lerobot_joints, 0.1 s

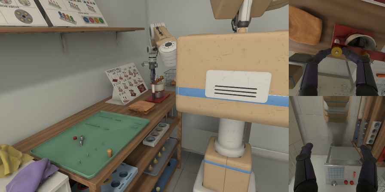R joints 141 -10 -100 90 -68 49 106, 284 15 329, 0 0 -100, 0 100 0, 126, tips 0 -74 146, 0 74 147. L joints -58 148 -12 59 -10 57 -28, 447 580 173, -1 0 -100, 97 25 -1, 22, tips 0 20 146, 0 -20 146. Torso joints 544. Base. Camera -770 -8 518, 83 46 -33, 47 -88 -5
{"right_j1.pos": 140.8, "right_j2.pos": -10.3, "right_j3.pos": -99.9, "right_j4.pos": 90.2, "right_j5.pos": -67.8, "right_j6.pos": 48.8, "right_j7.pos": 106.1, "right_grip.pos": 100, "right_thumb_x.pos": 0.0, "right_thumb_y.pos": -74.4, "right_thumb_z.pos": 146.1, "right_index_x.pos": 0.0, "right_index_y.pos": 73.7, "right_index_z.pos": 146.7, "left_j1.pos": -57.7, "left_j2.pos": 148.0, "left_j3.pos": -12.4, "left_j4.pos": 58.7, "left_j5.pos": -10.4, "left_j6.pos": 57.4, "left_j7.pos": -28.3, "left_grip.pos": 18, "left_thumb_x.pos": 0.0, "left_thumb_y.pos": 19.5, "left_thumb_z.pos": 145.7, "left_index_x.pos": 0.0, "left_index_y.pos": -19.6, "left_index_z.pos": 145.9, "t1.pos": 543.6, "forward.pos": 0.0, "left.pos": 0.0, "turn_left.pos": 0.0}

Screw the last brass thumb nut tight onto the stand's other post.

{"right_j1.pos": 140.8, "right_j2.pos": -10.3, "right_j3.pos": -99.9, "right_j4.pos": 90.3, "right_j5.pos": -67.8, "right_j6.pos": 48.8, "right_j7.pos": 106.2, "right_grip.pos": 100, "right_thumb_x.pos": 0.0, "right_thumb_y.pos": -74.4, "right_thumb_z.pos": 146.1, "right_index_x.pos": 0.0, "right_index_y.pos": 73.6, "right_index_z.pos": 146.8, "left_j1.pos": -57.7, "left_j2.pos": 148.1, "left_j3.pos": -13.5, "left_j4.pos": 58.9, "left_j5.pos": -7.8, "left_j6.pos": 57.5, "left_j7.pos": -55.9, "left_grip.pos": 6, "left_thumb_x.pos": 0.0, "left_thumb_y.pos": 2.3, "left_thumb_z.pos": 138.9, "left_index_x.pos": 0.0, "left_index_y.pos": 3.0, "left_index_z.pos": 136.4, "t1.pos": 543.6, "forward.pos": 0.0, "left.pos": 0.0, "turn_left.pos": 0.0}
